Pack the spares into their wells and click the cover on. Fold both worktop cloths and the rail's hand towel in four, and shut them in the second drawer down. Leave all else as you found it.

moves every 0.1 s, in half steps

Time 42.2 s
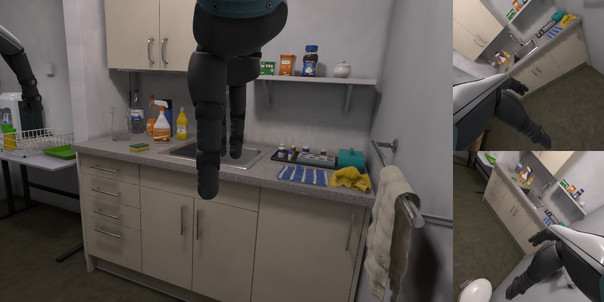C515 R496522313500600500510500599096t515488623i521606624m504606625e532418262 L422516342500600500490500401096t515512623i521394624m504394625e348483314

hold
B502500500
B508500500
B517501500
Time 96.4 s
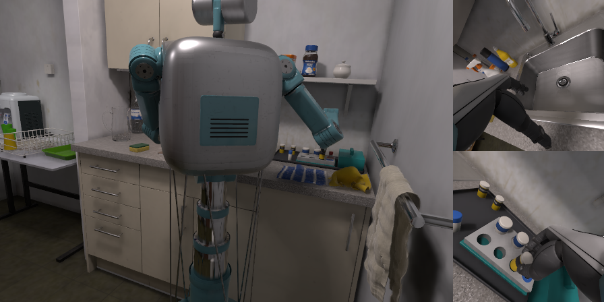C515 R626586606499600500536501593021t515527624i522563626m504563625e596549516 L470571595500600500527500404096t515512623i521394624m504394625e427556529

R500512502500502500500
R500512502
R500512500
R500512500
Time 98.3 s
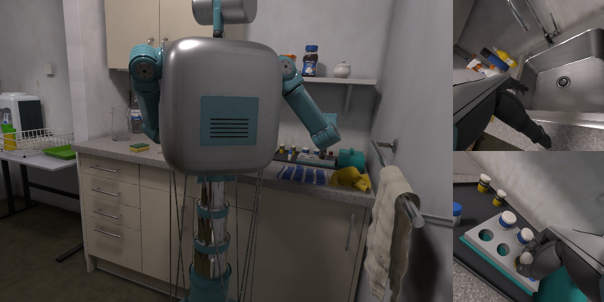C515 R626592606500600500537500593023t515525625i522564625m504563625e594551516 L470571595500600500527500404096t515512623i521394624m504394625e427556529

Rt500499500i500501500
Rt500499500i500502500m500502500
Rt500498500i500502500m500503500
Rt500495500i500506500m500506500
Ri500506500m500507500
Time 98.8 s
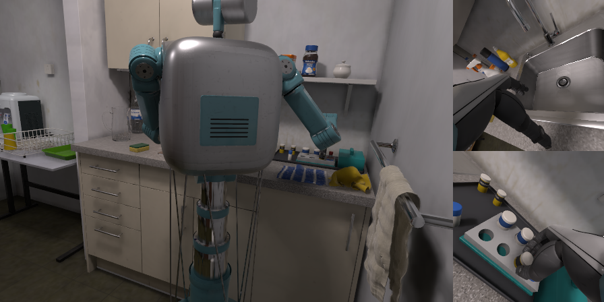C515 R626592606500600500537500593031t515522625i522569626m504568625e594551516 L470571595500600500527500404096t515512623i521394624m504394625e427556529

Rt500498500
hold
R500498500t500501500
R500488500
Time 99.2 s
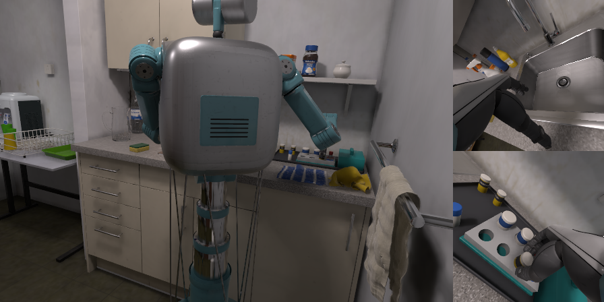C515 R626592606500600500537500593035t515521625i522571625m504572625e594551516 L470571595500600500527500404096t515512623i521394624m504394625e427556529

R500474500
R490460504
R477454508
R452468514
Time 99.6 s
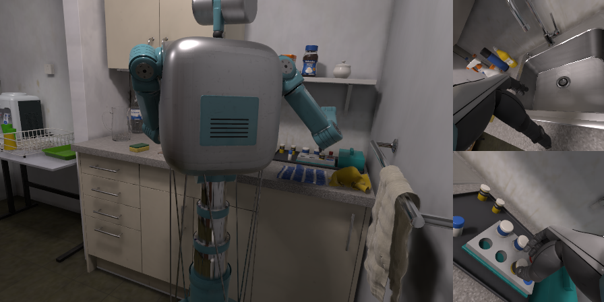C515 R623583607501600500537499593035t515521625i522571625m504572625e595550516 L470571595500600500527500404096t515512623i521394624m504394625e427556529

R427488522
R411498527
R409500527498498502500
R411500525
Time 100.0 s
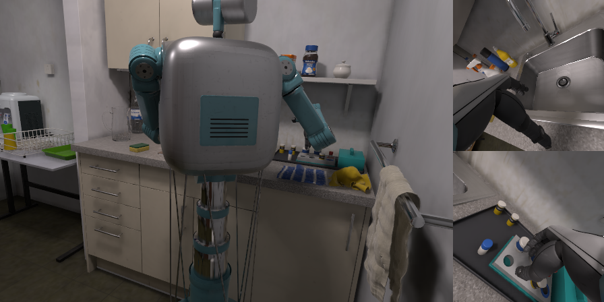C515 R604583613500600500536500593035t515521625i522571625m504572625e591553519 L470571595500600500527500404096t515512623i521394624m504394625e427556529

R413500524
R421500523
R432502521
R454510514
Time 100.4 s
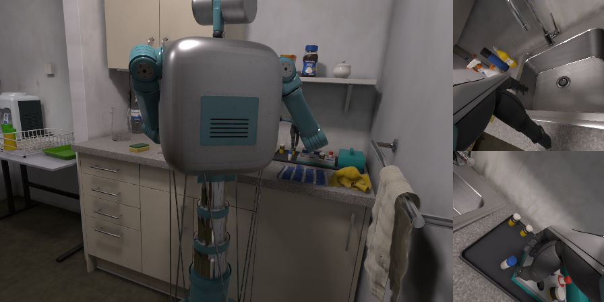C515 R590583617500600500536500593035t515521625i522571625m504572625e586556525 L470571595500600500527500404096t515512623i521394624m504394625e427556529

R477516506
R492514501
hold
hold
hold
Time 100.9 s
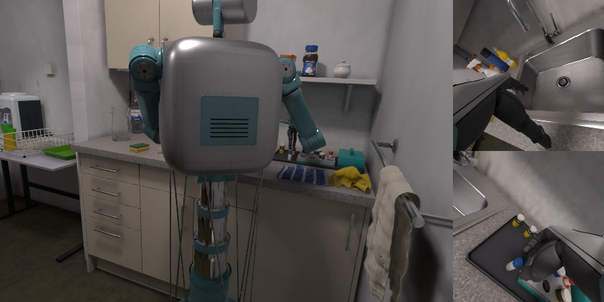C515 R587585618500600500536501593035t515521625i522571625m504572625e584558525 L470571595500600500527500404096t515512623i521394624m504394625e427556529

R500510500t500502500i499499500
R500520500t500506499i499496499m500498500
R500530500t500502500i500498500
R500532500502500498500t500503500i500498500m500499500
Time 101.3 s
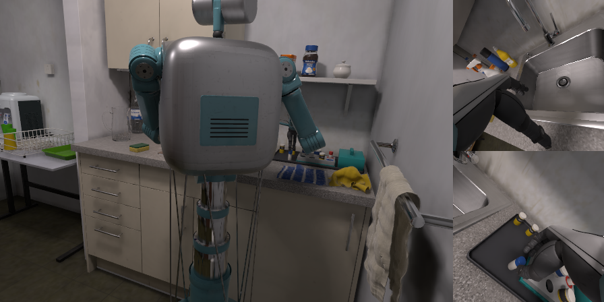C515 R587589618499600500536501593029t515525624i521569625m504571625e583558525 L470571595500600500527500404096t515512623i521394624m504394625e427556529

R500530500t500499500i500501500m500499500
R500522500
R502512500i500501500
hold
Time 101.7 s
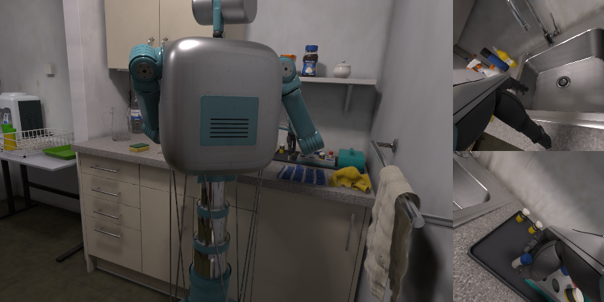C515 R587594618500600500536500593030t515524624i521570625m504570625e582559523 L470571595500600500527500404096t515512623i521394624m504394625e427556529

R500500500
hold
Rt500502500i500498500m500497500
Rt500504500i500496500m500495500
Rt500504500i500496500m500495500
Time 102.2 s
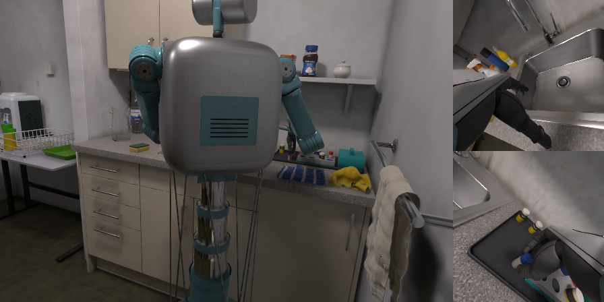C515 R587594618500600500536500593025t515527624i521567625m504566625e582559523 L470571595500600500527500404096t515512623i521394624m504394625e427556529

Rt500504500i500496500m500495500
Rt500504500i500496500m500495500
Rt500504500i500496500m500495500
Rt500504500i500495500m500495500
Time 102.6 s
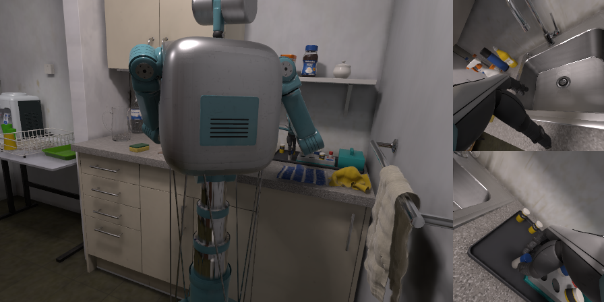C515 R587594618500600500536500593016t515530624i521563625m504561626e582559523 L470571595500600500527500404096t515512623i521394624m504394625e427556529

Rt500499500i500495500m500499500
Rt500503499i500499499m500499499
Rt500508498i500498499m500499499
Rt501511497i500497498m500498499
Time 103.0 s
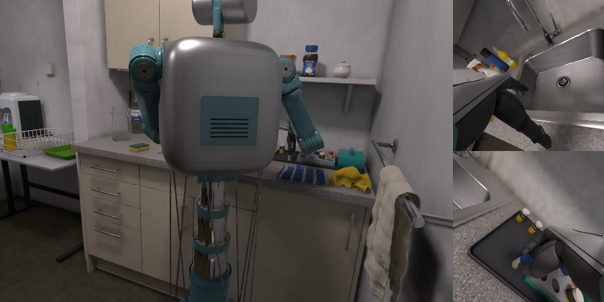C515 R587594618500600500536500593014t515531624i521562625m504560625e582559523 L470571595500600500527500404096t515512623i521394624m504394625e427556529

Rt500507498
Ri500495499m500497499
hold
hold
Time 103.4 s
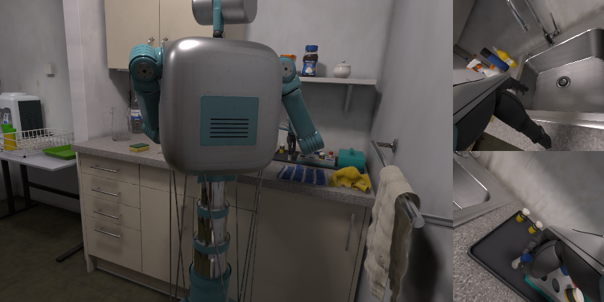C515 R587594618500600500536500593014t515532624i521561625m504560625e582559523 L470571595500600500527500404096t515512623i521394624m504394625e427556529

R500488500
R500472500
R500452500
R502440500
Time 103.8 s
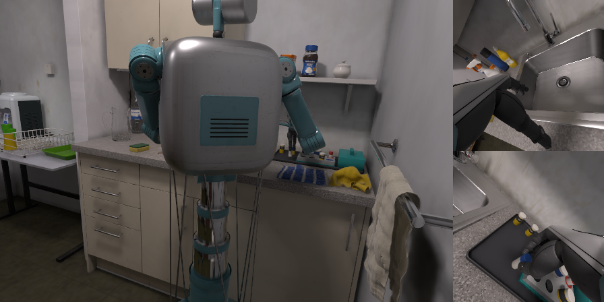C515 R587587618501600500536499593014t515531624i522561625m504560625e583558524 L470571595500600500527500404096t515512623i521394624m504394625e427556529

R510432498
R525432494
R552456484
R575486476
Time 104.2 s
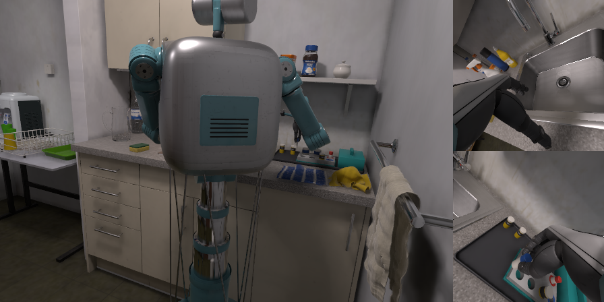C515 R595575615500600500536500593014t515531624i522561625m504560625e588555526 L470571595500600500527500404096t515512623i521394624m504394625e427556529

R585500472
R587500474t501508498
R587500474500502500500t502509498i499495498m501497499
R587502474t502510498i499494498m501496499
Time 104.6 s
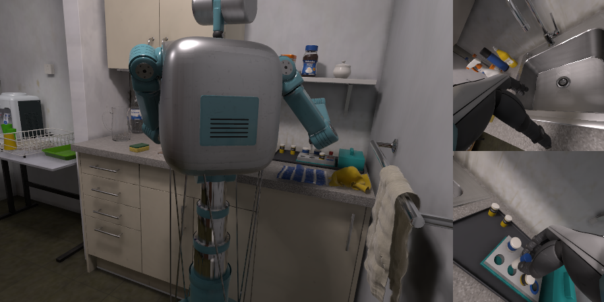C515 R613576609500600500537500593014t516532624i521561625m504560625e593551520 L470571595500600500527500404096t515512623i521394624m504394625e427556529

R587500474
R587500472
R585504472t500510497
R577510475
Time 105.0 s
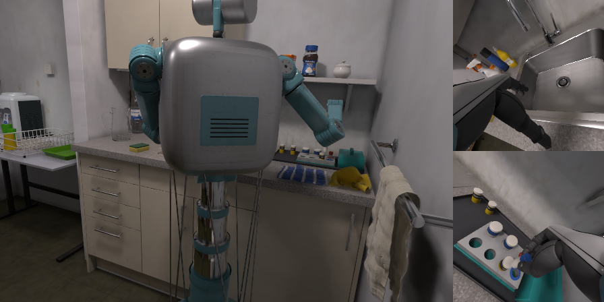C515 R629576604500600500537500593013t516532624i521561625m504559626e597548517 L470571595500600500527500404096t515512623i521394624m504394625e427556529

R550530486
R521548493
R504546497
R500532500
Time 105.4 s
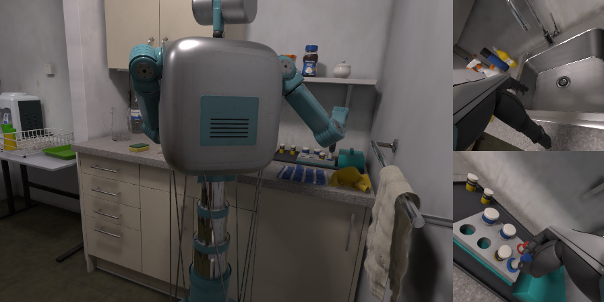C515 R636584602500600500537500593013t516532624i521561625m504560626e597548516 L470571595500600500527500404096t515512623i521394624m504394625e427556529

R500516500
R500506500
hold
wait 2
R500504502
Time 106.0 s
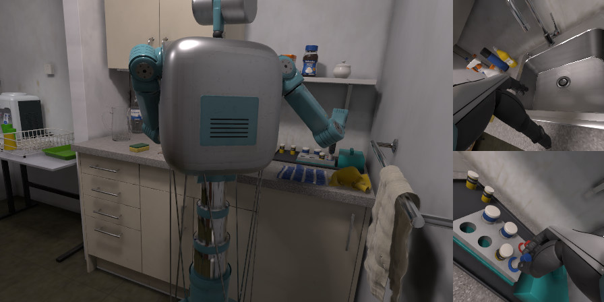C515 R636586602500600500537500593013t516532624i521561625m504560626e596549516 L470571595500600500527500404096t515512623i521394624m504394625e427556529

R502508502500498502500
R502510502
R502510502
R500512500
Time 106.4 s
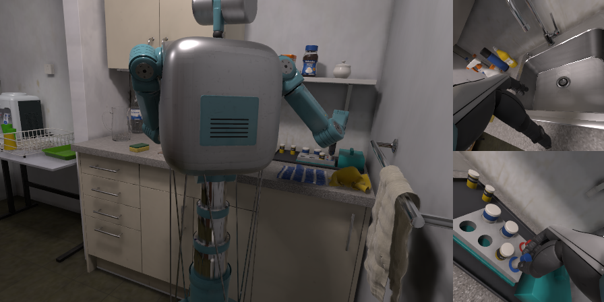C515 R636588603499600500536500593013t516532624i521561625m504560626e596549516 L470571595500600500527500404096t515512623i521394624m504394625e427556529

R500512500
R500512500
R500512500
R500512500
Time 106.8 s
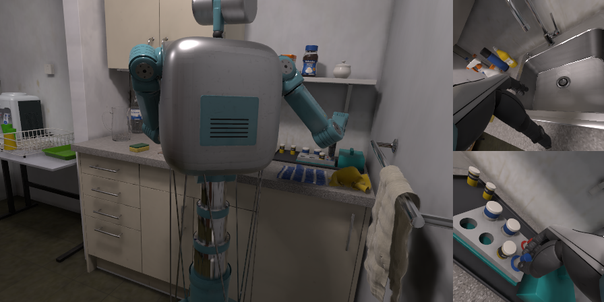C515 R636590603499600500536500593013t516532624i521561625m504560626e596549516 L470571595500600500527500404096t515512623i521394624m504394625e427556529

R500512500
R500508500
R500500500
hold
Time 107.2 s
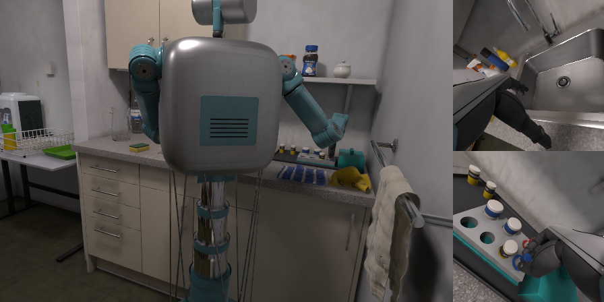C515 R636591603499600500536500593013t516532624i521561625m504559626e595550517 L470571595500600500527500404096t515512623i521394624m504394625e427556529

hold
hold
hold
hold
Rt500507498i500495498m500497498
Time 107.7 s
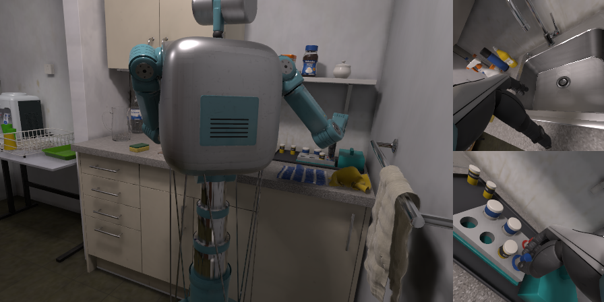C515 R636591603499600500536500593013t516532624i521561625m504559626e595549517 L470571595500600500527500404096t515512623i521394624m504394625e427556529

Rt500503499i500498499m500499499
Rt500499500i500501500m500501500
Rt500499500i500502500
Rt500499500i500502500m500502500
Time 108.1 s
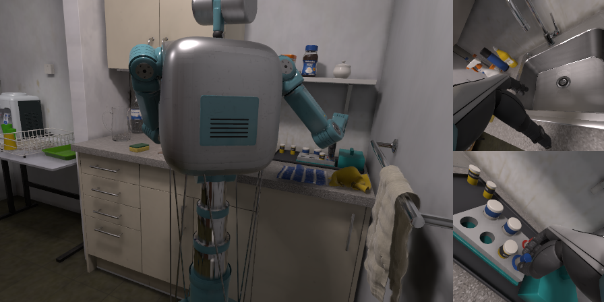C515 R636591603499600500536500593017t516530624i521563625m504561625e595549517 L470571595500600500527500404096t515512623i521394624m504394625e427556529

Rt500498500i500502500m500503500
Rt500495500i500505500m500507500
Rt500495500m500507500
Rt500497500
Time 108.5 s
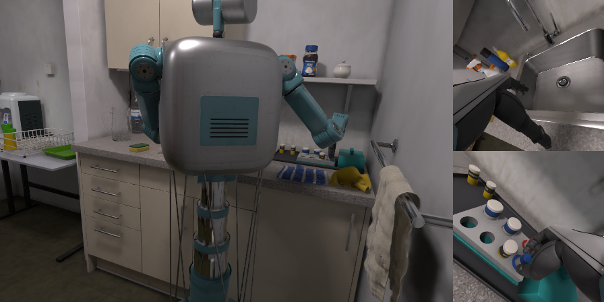C515 R636591603499600500536500593027t516525624i521568625m504568625e595550517 L470571595500600500527500404096t515512623i521394624m504394625e427556529

hold
R500498500
R500488500
R498474500
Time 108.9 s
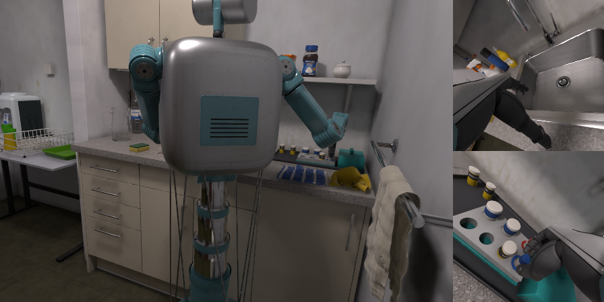C515 R636590603499600501536500593028t516525624i521568625m504569625e596549516 L470571595500600500527500404096t515512623i521394624m504394625e427556529

R491462509498500500500
R483458523
R467470546
R452490565
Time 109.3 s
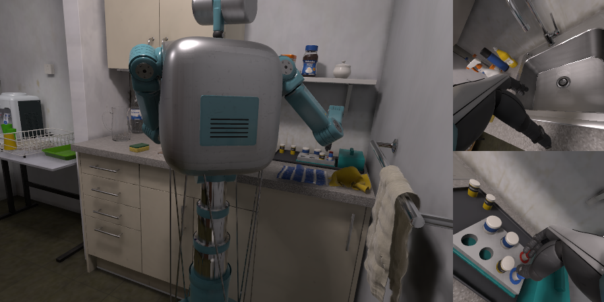C515 R631583609499600500536501593028t516525624i521568625m504569625e597548520 L470571595500600500527500404096t515512623i521394624m504394625e427556529

R443498574
R443500574
R443500576
R443500576
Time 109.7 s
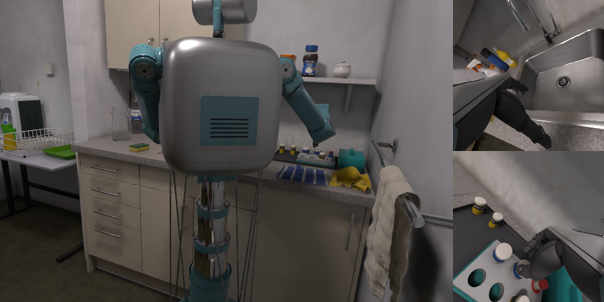C515 R619583626499600499536501593028t516525624i521568625m504569625e595548532 L470571595500600500527500404096t515512623i521394624m504394625e427556529

R443500574
R443500574
R443500574
R443502574
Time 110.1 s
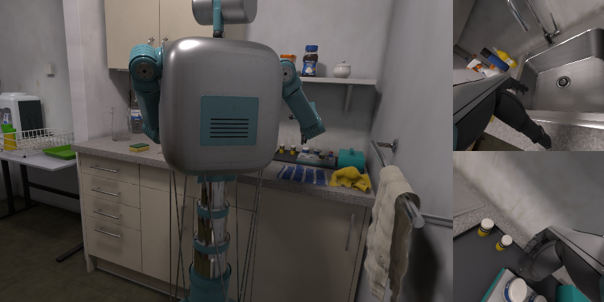C515 R607583641499600499536501593028t516525624i521568625m504569625e590547547 L470571595500600500527500404096t515512623i521394624m504394625e427556529

R448502567
R456500556502500498500
R472508537
R485516519500500500500
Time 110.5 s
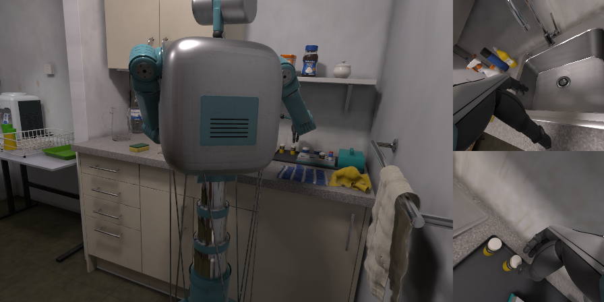C515 R599584652500600499536501593028t516525624i521568625m504569625e583545557 L470571595500600500527500404096t515512623i521394624m504394625e427556529

R495514507
hold
hold
hold
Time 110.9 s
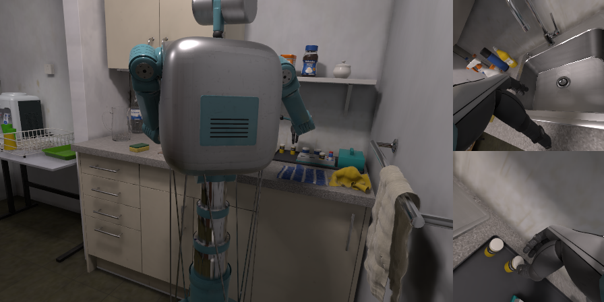C515 R599585652500600499536501593028t516525624i521568625m504569625e582546558 L470571595500600500527500404096t515512623i521394624m504394625e427556529

R500510500t500495500i500505500m500505500
R500522500
R500530500i500504500
R500534500502500500500
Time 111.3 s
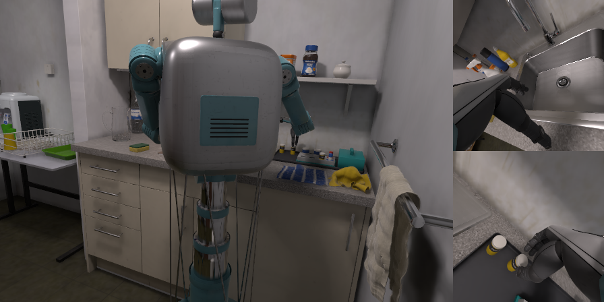C515 R599589652500600499536501593037t515521624i521573625m504573625e582546558 L470571595500600500527500404096t515512623i521394624m504394625e427556529

R500530500
R500522498
R500512500
Rt500499500
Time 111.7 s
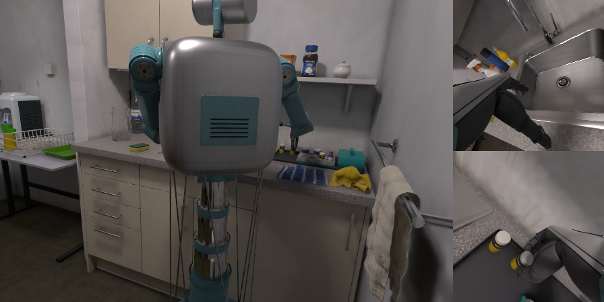C515 R599594652500600500536500593038t515520624i521573625m504574625e581547558 L470571595500600500527500404096t515512623i521394624m504394625e427556529

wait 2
Rt500503500i500498500m500497500
Rt500505500i500496500m500495500
Rm500495500
Rt500504500i500496500m500495500
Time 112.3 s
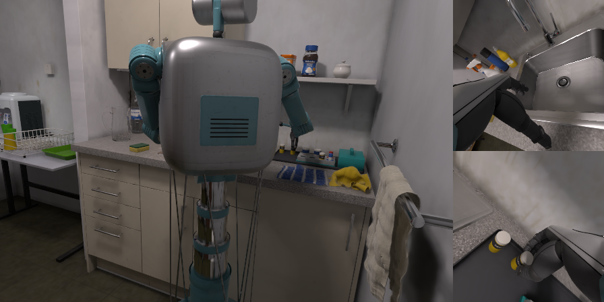C515 R599594652500600500536500593031t515524624i521570625m504569625e581547558 L470571595500600500527500404096t515512623i521394624m504394625e427556529

Rt500504500i500496500m500495500
Ri500496500m500495500
Rt500504500i500496500m500495500
Rt499499500i500496500m500499500
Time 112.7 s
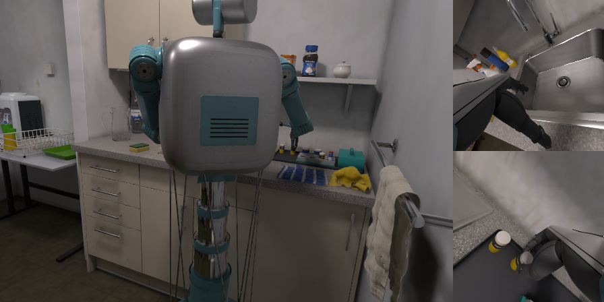C515 R599594652500600500536500593024t516527624i521566625m504565626e581547558 L470571595500600500527500404096t515512623i521394624m504394625e427556529

Rt500502500i499500500m500499500
Rt500506498i500498499m500498499
Rt501511497i500496498m500497498
Rt501511497i500494498m500496498
